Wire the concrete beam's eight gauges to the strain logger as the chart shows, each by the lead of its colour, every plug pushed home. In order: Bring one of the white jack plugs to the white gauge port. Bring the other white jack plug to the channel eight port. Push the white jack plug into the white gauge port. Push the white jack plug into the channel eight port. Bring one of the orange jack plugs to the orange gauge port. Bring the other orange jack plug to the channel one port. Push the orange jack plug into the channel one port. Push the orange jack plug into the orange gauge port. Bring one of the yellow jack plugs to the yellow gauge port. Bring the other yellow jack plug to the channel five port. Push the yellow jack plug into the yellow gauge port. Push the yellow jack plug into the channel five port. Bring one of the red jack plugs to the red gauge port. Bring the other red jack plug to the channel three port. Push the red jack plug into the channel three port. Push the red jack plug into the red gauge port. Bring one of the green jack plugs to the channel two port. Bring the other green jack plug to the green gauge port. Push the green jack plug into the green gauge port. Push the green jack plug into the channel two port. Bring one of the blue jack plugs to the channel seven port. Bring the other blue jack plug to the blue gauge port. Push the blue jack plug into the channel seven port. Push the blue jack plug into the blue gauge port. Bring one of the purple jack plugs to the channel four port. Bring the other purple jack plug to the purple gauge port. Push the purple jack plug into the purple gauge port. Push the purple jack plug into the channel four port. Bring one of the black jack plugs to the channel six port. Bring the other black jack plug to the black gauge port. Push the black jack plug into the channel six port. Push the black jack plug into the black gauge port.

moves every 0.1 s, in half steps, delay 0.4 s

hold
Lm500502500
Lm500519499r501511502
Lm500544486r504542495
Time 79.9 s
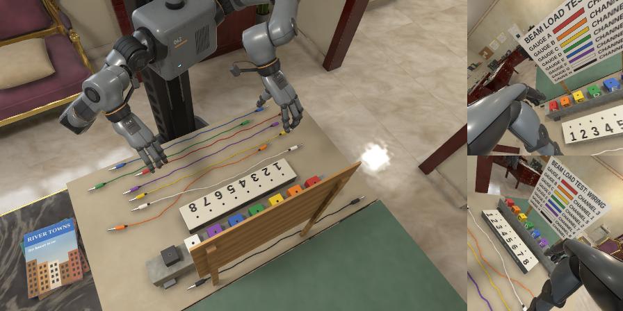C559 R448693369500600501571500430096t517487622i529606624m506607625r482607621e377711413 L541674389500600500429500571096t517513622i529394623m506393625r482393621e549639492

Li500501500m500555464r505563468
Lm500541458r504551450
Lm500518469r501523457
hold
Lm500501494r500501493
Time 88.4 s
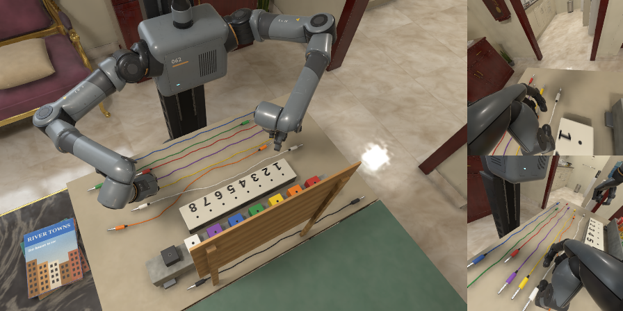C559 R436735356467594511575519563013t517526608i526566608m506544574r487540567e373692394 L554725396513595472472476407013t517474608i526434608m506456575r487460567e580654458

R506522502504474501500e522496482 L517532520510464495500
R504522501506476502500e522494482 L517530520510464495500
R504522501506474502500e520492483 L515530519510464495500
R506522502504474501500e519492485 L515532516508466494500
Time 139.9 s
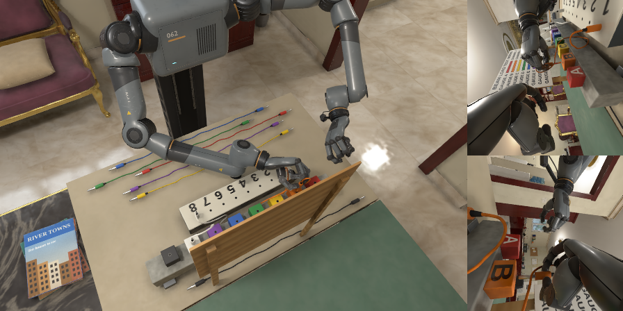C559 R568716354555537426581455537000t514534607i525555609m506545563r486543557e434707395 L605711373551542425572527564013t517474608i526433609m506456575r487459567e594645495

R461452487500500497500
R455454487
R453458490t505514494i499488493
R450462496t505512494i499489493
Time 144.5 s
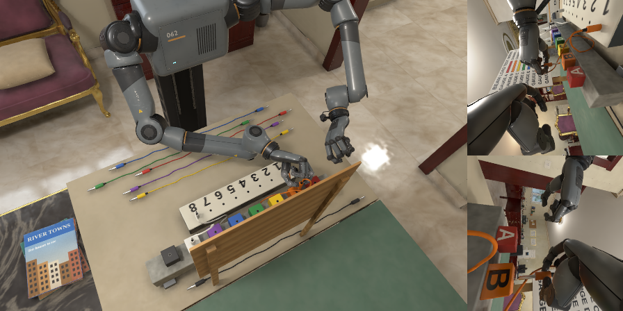C559 R567715354522536409588452502000t514534607i525555609m506545563r486543557e447710403 L605711373551542425572527564013t517474608i526433609m506456575r487459567e594645495

R500500500499502501500t507511495i499489493r500500499
Rm500500501
Rr500500501
R499500501500500497500
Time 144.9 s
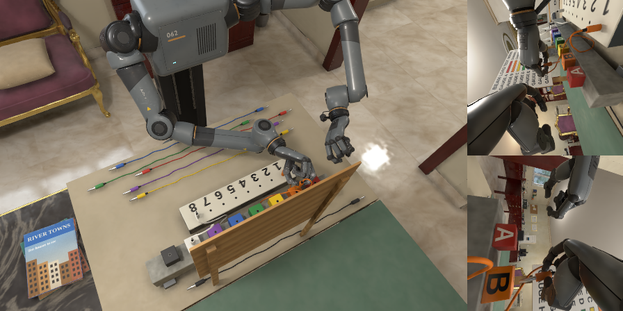C559 R567715354509536407587452490000t512535607i525555609m506545562r486543556e451710406 L605711373551542425572527564013t517474608i526433609m506456575r487459567e594645495

R499500499500500494500
R499500499500500494500
R499500499499500489500
R499500499500498484500
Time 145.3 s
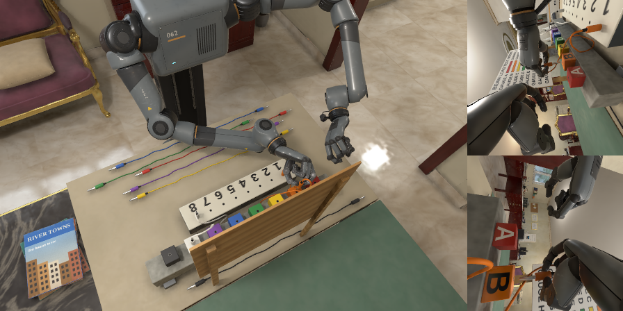C559 R567715354509536407587452490000t513534607i525555609m506546563r486543556e452710406 L605711373551542425572527564013t517474608i526433609m506456575r487459567e594645495

R499500499501498487500
R499500499499500492500
hold
R500500500500500497500
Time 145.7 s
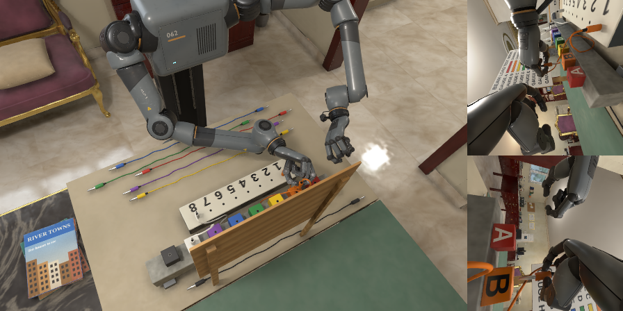C559 R567715354511535407584447490000t513534607i525555609m506546563r486543556e451710406 L605711373551542425572527564013t517474608i526433609m506456575r487459567e594645495

R500500500
hold
R500500500499500501500
R500500500499500504500
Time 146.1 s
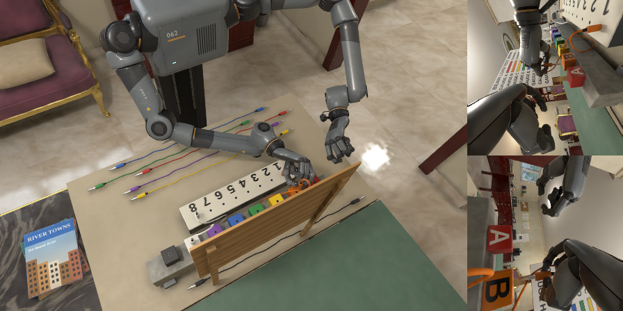C559 R567715353513534407581442490000t513534607i525555609m506546563r486543556e451710406 L604711373551542425572527564013t517474608i526433609m506456575r487459567e594645495

R500502503500500506500
R500504503502500507500
R500510503501500508500
R501514501
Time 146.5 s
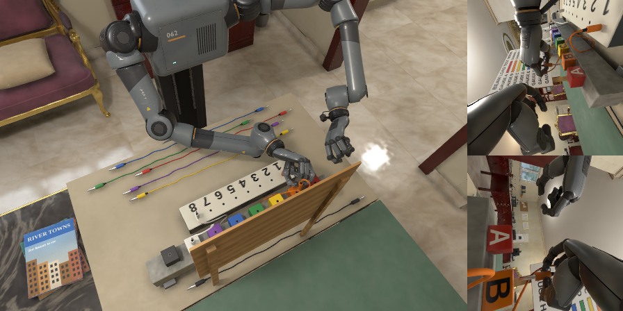C559 R567715353513534407581442490000t513534607i525555609m506546563r486543556e451710406 L604711373551542425572527564013t517474608i526433609m506456575r487459567e594645495

R500518500
R500516500
R500518500
R500516500
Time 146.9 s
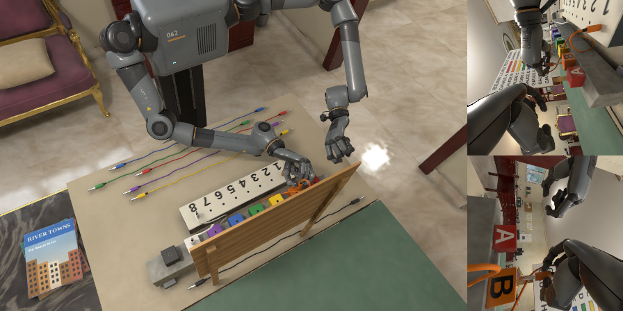C559 R567717354512535407584446490000t513534607i525555609m506546563r486543556e451710406 L605711373551542425572527564013t517474608i526433609m506456575r487459567e594645495

R499518501t507513494i499487492
R499520499501500501500t508515493i499485490
R500516497t508518491i499483488
Rt508520489i498481486
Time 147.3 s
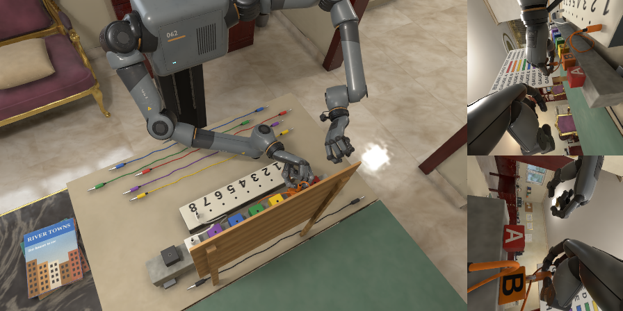C559 R567721354512535407583446490000t513534607i525555609m506546563r486543556e451710407 L604711374551542425572527564013t517474608i526433609m506456575r487459567e594645495

Rt509522487i499479484
Rt509524486i498478482
hold
Rt508518490i499482487
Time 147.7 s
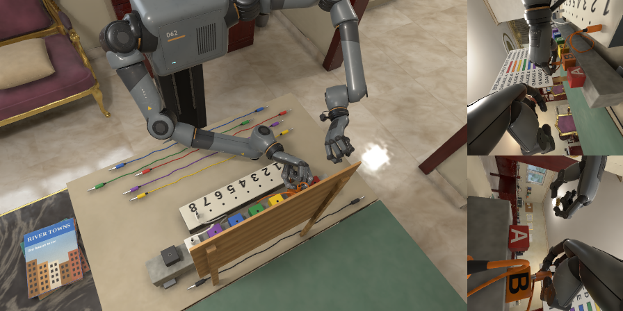C559 R567722354512535407584446490000t513535607i525555609m506546563r486543556e451710407 L604711374551542425572527564013t517474608i526433609m506456575r487459567e594645495

Rt503506497i499493496
Rt500499500i500500501
Rt500498500i500501500
Rt501498500i500502500
Rt501497500i500502499
Rt502494501i501507499m500499502r500499502
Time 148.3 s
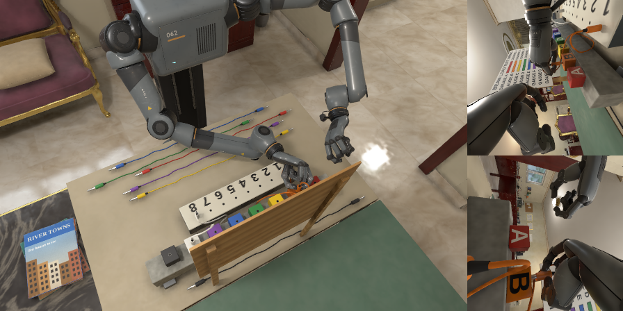C559 R567723354512535407584446490000t511535607i525556609m506546563r486543556e451710407 L604711374551542425572527564013t517474608i526433609m506456575r487459567e594645495

Rt504490500i501511499m500498506r500498505
Rt504493500i501508500m500498507r500497506
Rt503498500m500499507r500498507
Rm500500506r500499505
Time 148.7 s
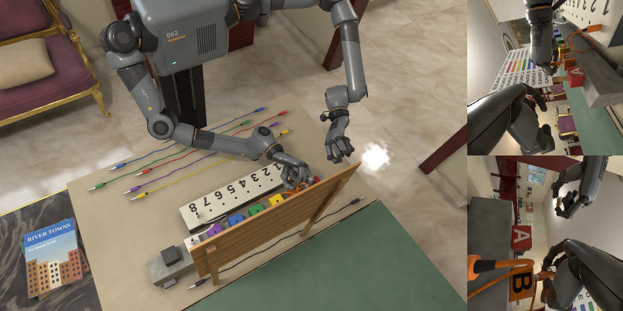C559 R567723354512535407584446490004t512532607i525558609m506546563r486543556e451711407 L605711373551542425572527564013t517474608i526433609m506456575r487459567e594645495

R500498500t501502500r500500504
Rt501501500i500499500
hold
R500498500
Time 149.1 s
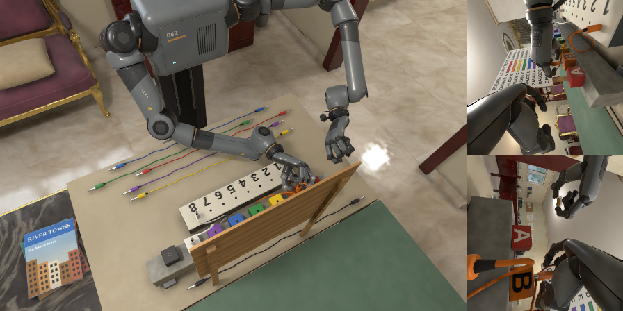C559 R567723354512535407584446490014t516525607i526567609m506543572r487540565e451710407 L605711373551542425572527564013t517474608i526433609m506456575r487459567e594645495

R500496500m500500501
R499496501
R499498504499498507500
R501498508498494514500
R502498513499490523500e491500492
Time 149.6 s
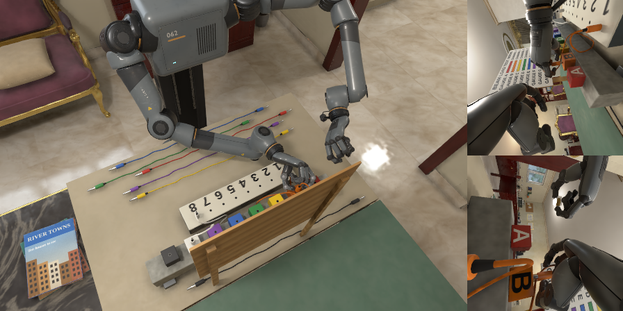C559 R567723354512535407584446490012t517526607i526566609m506543574r487540567e451710407 L605711373551542425572527564013t517474608i526433609m506456575r487459567e594645495

R502500515499486528500
R502506515500488527500
R502514513500490521500
R502520507501492511500
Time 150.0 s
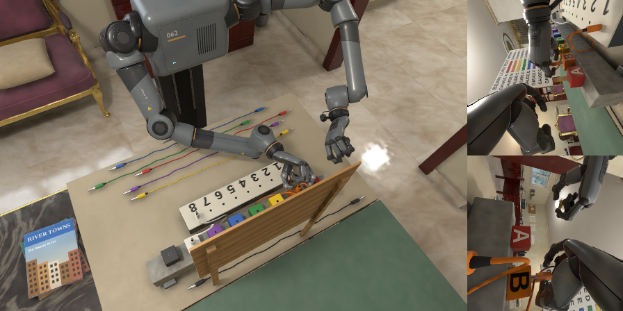C559 R567722355512535407587451492012t517526607i526566609m506543575r487540567e451711407 L605711373551542425572527564013t517474608i526433609m506456575r487459567e594645495

R500522500500492503500
R498516496500486500500
R497506492500478500500
R495500490500474500500
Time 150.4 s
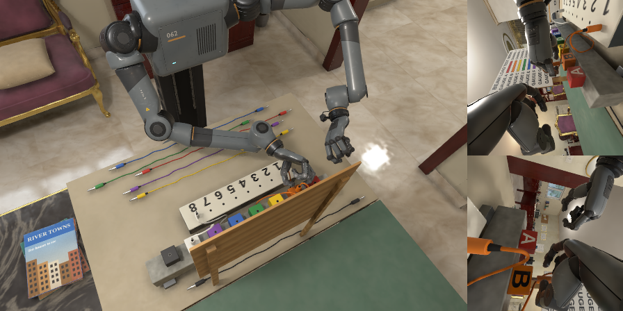C559 R568724358513537408595468501012t517526607i526566609m506543575r487540567e449711406 L604711373551542425572527564013t517474608i526433609m506456575r487459567e594645495

R495498490500474500500
R495500490501474499500
R495500490501472499500
R495498493500472500500
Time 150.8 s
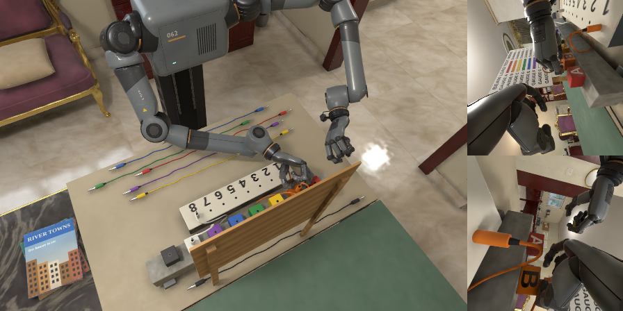C559 R568727357522537410595470511012t517526607i526566609m506543575r487540567e445711403 L605711373551542425572527564013t517474608i526433609m506456575r487459567e594645495

R495496493500474500500
R496490496501478501500
R497480497501486501500
R501466496503492500500
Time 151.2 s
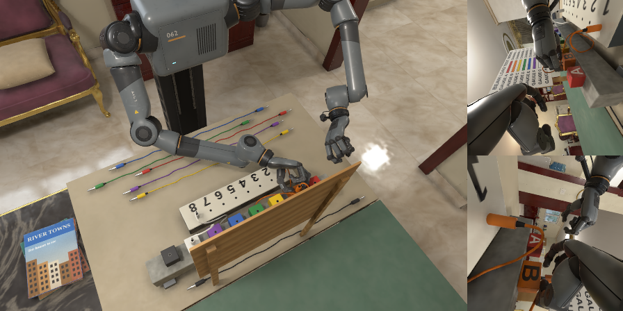C559 R568727356542537417590470532012t517526607i526566609m506543575r487540567e437708397 L605711373551542425572527564013t517474608i526433609m506456575r487459567e594645495

R504462496506498502500
R504464493506500502500
R502474494506500502500
R501486499
